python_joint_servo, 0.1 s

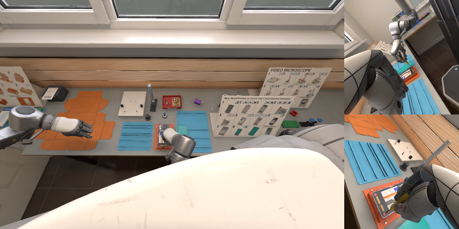R joints -16 16 -51 121 -21 -65 34, 348 -69 112, 2 2 -100, 96 29 2, 4, tips 17 42 133, 26 62 135, 7 63 134, -11 36 73. L joints 42 73 -79 87 -35 64 60, 452 301 240, -9 -28 -95, 30 91 -30, 0, tips 23 -48 87, 19 -50 134, 6 -47 80, -11 -44 71. Torso joints 918. Base. Head -18 60. Camera 117 -19 837, 47 -16 -87, -31 -95 0
right.servo_j([-0.282, 0.288, -0.882, 2.105, -0.372, -1.128, 0.596])
right.gripper.move(0.004)
right.move_thumb(0.017, 0.042, 0.133)
right.move_index(0.026, 0.062, 0.135)
right.move_middle(0.007, 0.063, 0.134)
right.move_ring(-0.011, 0.036, 0.073)
left.servo_j([0.731, 1.267, -1.373, 1.510, -0.609, 1.109, 1.045])
left.gripper.move(0.000)
left.move_thumb(0.023, -0.048, 0.087)
left.move_index(0.019, -0.050, 0.134)
left.move_middle(0.006, -0.047, 0.080)
left.move_ring(-0.011, -0.044, 0.071)
torso.move(0.918)
base.move(0.000, 0.000, 0.000)
head.move(-0.315, 1.046)

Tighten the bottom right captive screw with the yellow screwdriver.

right.servo_j([-0.281, 0.290, -0.884, 2.113, -0.368, -1.135, 0.591])
right.gripper.move(0.000)
right.move_thumb(0.021, 0.061, 0.125)
right.move_index(0.024, 0.052, 0.131)
right.move_middle(0.006, 0.053, 0.130)
left.move_index(0.018, -0.051, 0.134)
head.move(-0.313, 1.046)
